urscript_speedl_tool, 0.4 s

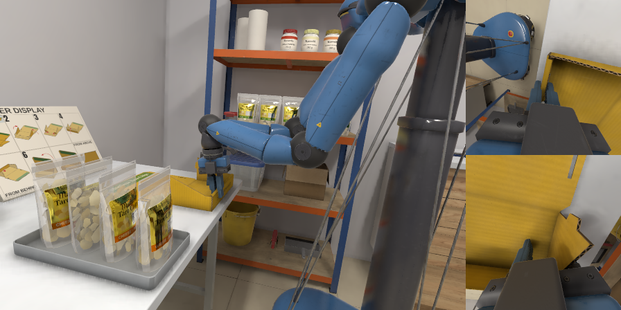R -70 327 1009, -2 100 1, -14 -1 99, 48. L -28 304 803, 17 98 -4, -96 18 23, 12. Base. Camera 1092, 2 21 98, 100 -8 0

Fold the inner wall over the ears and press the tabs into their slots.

speedl(in_tool([-0.022, -0.005, -0.097, -0.01, 0.00, 0.14]), a=5) # right
rq_move(93) # right
speedl(in_tool([0.000, 0.003, 0.028, 0.22, 0.00, 0.00]), a=5) # left
rq_move(236) # left
set_base([0.000, 0.000, 0.000])
